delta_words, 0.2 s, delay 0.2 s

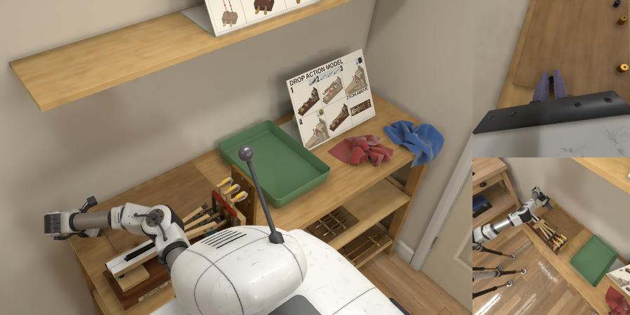R -423 1211 972, 40 70 59, 84 -1 -55, 11. Base. Camera 2093, 1 68 73, 100 -1 0

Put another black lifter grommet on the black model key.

R right 20 up 45 near 1 ccw 1 close 3
